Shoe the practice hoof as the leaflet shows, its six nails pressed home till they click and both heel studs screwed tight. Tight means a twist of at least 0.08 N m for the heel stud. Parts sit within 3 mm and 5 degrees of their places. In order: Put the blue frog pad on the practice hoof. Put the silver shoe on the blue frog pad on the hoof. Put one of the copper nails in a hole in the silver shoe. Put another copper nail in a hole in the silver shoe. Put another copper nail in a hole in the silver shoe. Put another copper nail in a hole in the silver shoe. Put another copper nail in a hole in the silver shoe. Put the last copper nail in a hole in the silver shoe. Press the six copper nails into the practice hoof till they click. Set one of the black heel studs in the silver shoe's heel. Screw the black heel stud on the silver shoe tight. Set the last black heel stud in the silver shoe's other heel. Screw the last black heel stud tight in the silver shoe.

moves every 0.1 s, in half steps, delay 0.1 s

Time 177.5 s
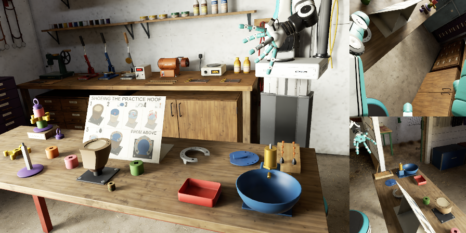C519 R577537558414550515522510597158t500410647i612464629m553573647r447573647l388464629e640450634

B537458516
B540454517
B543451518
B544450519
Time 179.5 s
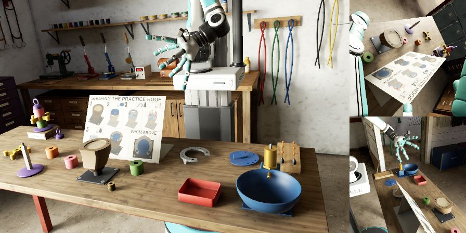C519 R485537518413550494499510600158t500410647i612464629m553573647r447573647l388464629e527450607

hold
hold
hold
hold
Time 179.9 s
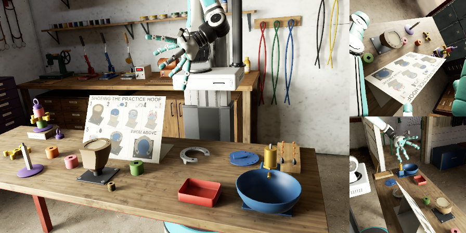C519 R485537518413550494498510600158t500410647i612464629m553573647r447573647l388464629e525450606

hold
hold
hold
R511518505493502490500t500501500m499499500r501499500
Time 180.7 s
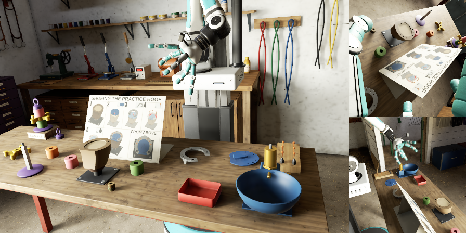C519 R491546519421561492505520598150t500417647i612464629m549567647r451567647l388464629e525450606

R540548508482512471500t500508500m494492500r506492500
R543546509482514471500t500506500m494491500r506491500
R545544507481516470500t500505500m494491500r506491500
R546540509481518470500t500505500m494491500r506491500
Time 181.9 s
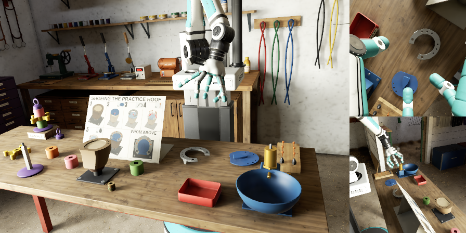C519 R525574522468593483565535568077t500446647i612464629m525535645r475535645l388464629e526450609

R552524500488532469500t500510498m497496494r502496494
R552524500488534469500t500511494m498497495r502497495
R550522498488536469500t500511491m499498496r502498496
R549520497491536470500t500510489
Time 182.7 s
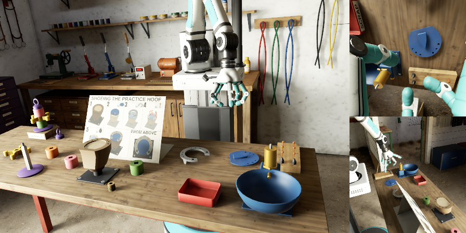C519 R549585520499598478599505516049t500467634i612464629m519526633r481526633l388464629e528451603

R531552492512536486500t500500499i501500500m499500500r499500500l499500500
R522558497518526494500t500500498m500501500r500501500
R514562500523518498500
R507554503521510502500t500500499
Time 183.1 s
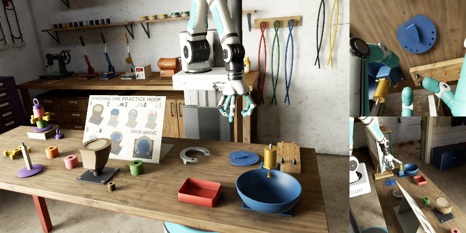C519 R556597519502599489600497492047t500468633i613464629m518526632r481526632l387464629e533455588

R499542506518504504500
R497522507511500502500
R498506504
R498498504500500500500
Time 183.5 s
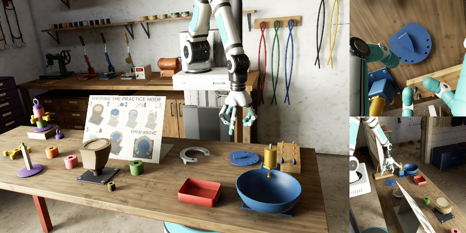C519 R556605519500600500599500488048t500468633i613464629m518526632r482526632l387464629e537460577

hold
hold
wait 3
R498496504
hold
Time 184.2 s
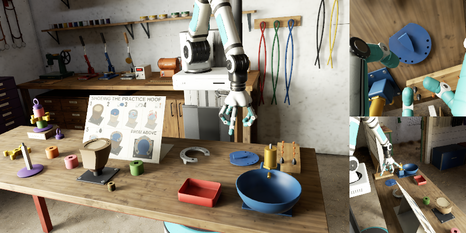C519 R556605519500600500599500488048t500468633i613464629m518526632r482526632l387464629e537460577

hold
hold
R498502501
R498514501e502516499
R500528503e501532502
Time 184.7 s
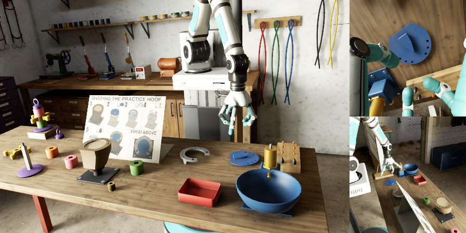C519 R556606519500600500599500488048t500468633i613464629m518526632r482526632l387464629e537460577

R500542503e502544499
R498550501e504548492
R498550501e504546492
R500540503e502542499
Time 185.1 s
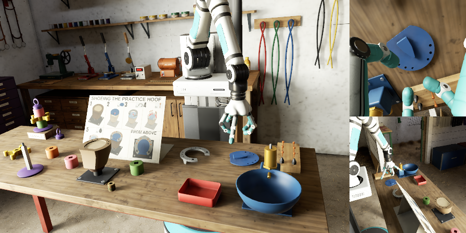C519 R556616519500600500599500488048t500468633i613464629m518526632r482526632l387464629e537469576

R500536503e501540502
R498536504e501540502
R498538501e500540500
R498538501e500540500
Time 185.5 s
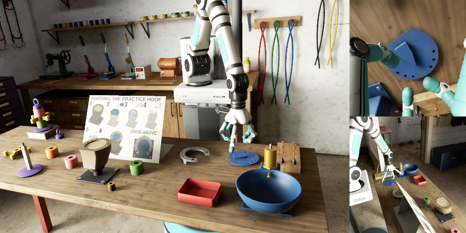C519 R556625520500600500599500488048t500468633i613464629m518526632r482526632l387464629e537478576

R500530503e499538506
R500514503e497526510
hold
hold
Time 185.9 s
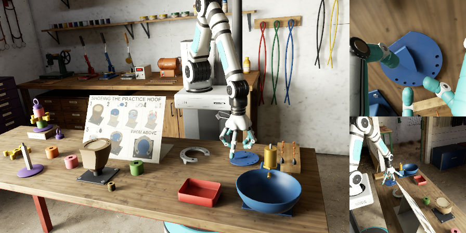C519 R556630519500600500599500488048t500468633i613464629m518526632r482526632l387464629e537486577

R498500501
hold
hold
R497512502
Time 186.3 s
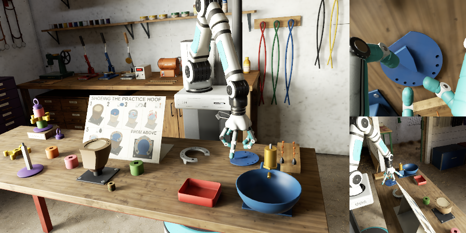C519 R556630519500600500599500488048t500468633i613464629m518526632r482526632l387464629e537486577

R493534500
R493548500
R494548499500502500500
R496538501
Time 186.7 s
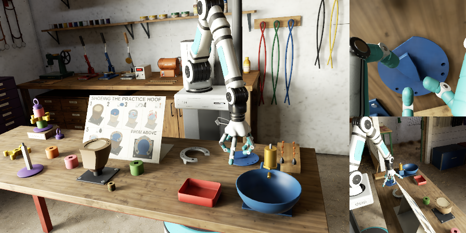C519 R555638519500600500599500488048t500468633i613464629m518526632r482526632l387464629e538489572

R498526501
R500514503
hold
hold
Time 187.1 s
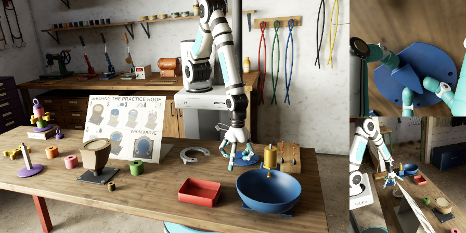C519 R555643519500600501599500487048t500468633i613464629m518526632r482526632l387464629e539492567

Rt500502500m499498500r501498500
Rt500504500m498496500r502496500
Rt500504500m498496500r502496500
Rm497496500r503496500
Rt500502500m497496500r503496500
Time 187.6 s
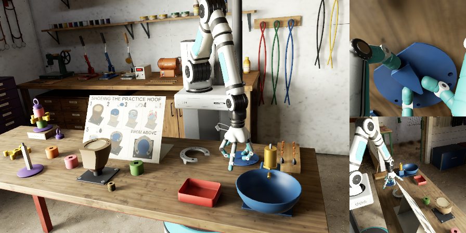C519 R555643519500600500599500487041t500471633i613464629m517523632r483523632l387464629e539492567

Rt500505500m497496500r501498500
Rt500501500m499500500r501500500
Rt500502498i498500501m498499498r502499498l502500502
Rt500504497i494501505m497497497r504496497l506502505
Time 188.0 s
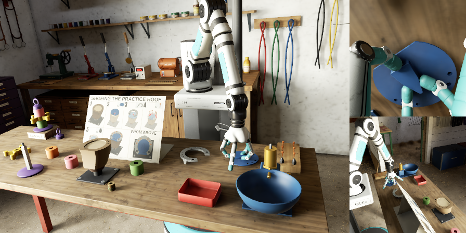C519 R555643519500600500599500487037t500473633i613464629m516521633r484521633l387464629e539492567

Ri494502505
Ri494502505l506502505
Ri494502505r503497498l506502505
Ri494502505l506502505
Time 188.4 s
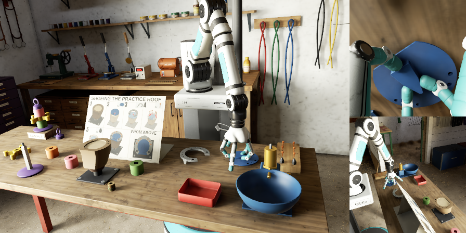C519 R555643519500600500599500487036t500474632i607465634m516521633r484521633l393465634e539492567

Ri494502504l506502504
Ri494502504r504497498l506502504
Ri494502504l506502504
Ri493502504l507502504
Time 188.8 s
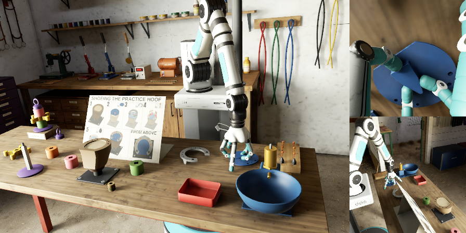C519 R555643519500600500599500487036t500474632i600468639m516521633r484521633l400468640e539492567

R500494503
R498476501i495502502m496498498
R494456499498506501500i496502502l504501502
R473442490497528500500
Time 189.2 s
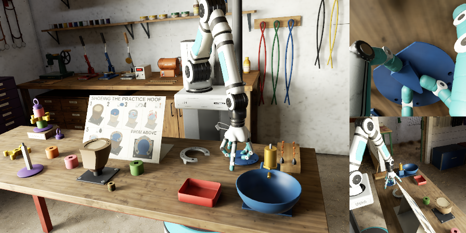C519 R555641519500600500599500487036t500474632i593470643m516521633r484521633l406470643e539491568

R452436478496552498500
R432440467489570495500i498500501l502501501
R423446464483582493500
R421454468475584489500
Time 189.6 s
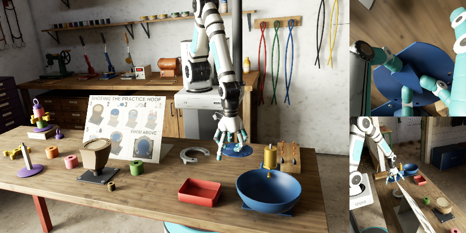C519 R545629514501600496589497454036t500474632i590471645m516521633r484521633l409470644e532485577

R423458471471582487500
R424462476468580486500
R424464476468578483500t500502499m495498497r505498497l501500500
R420466478472580481500
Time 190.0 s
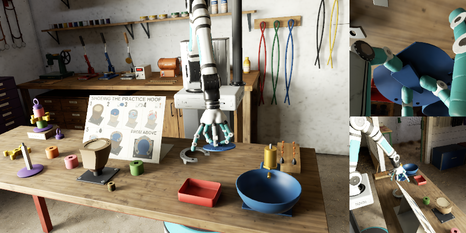C519 R528620506501597474544476413036t500474632i589471645m516521633r484521633l410471645e525480587

R416466479475582479500
R414466480483584476500
R410466481490586473500
R406466481493586470500
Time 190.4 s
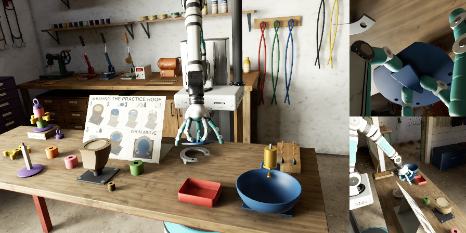C519 R511613501495591458481458411036t500474632i589471645m516521633r484521633l411471645e521478593

R404468485492586469500
R404470490491588470500
R405470494492588471500
R404470497491588470500
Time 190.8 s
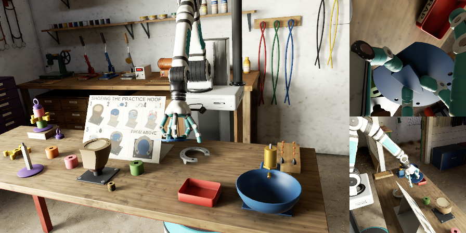C519 R490606497489590458423465446036t500474632i589471645m516521633r484521633l411471645e517478594

R404472500491588470500
R405472504489586471500
R403472508487586472500m494498497r506497497
R402476511487588472500
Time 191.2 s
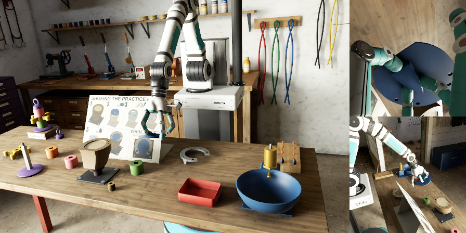C519 R469600497483591461401485509036t500474632i589471645m516521633r484521633l411471645e512479593

R403478513492588471500
R407480515498584470500
R410482518507582468500
R412484518514580468500
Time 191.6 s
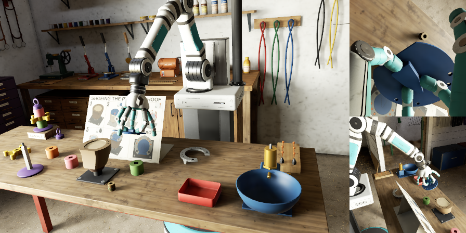C519 R448596499481593469427508568036t500474632i589471645m516521633r484521633l411471645e506481590

R415486519517578468500
R415490522519578472500
R415494526519578474500
R418502529515576480500
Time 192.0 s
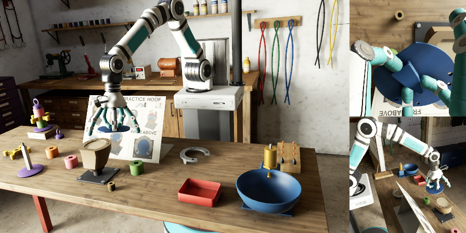C519 R429593504492599489481509598036t500474632i589471645m516521633r484521633l411471645e494488582

R427510528511570487500
R449520522507550495500
R472522513502528499500
R490512507500512500500
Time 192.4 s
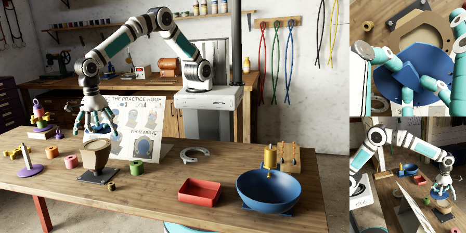C519 R414596509501600500530500595036t500474632i589471645m516521633r484521633l411471645e482497576

R500502503
R503498500
hold
Rt500501500r507498496
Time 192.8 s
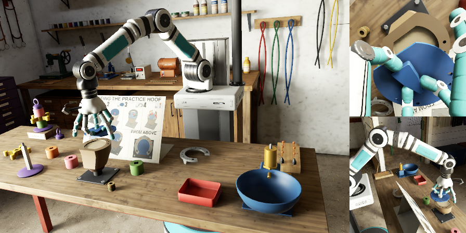C519 R412598510501600500536500593036t500474632i589471645m516521633r484521633l411471645e480498576

hold
R503496500
Rr506498497
hold
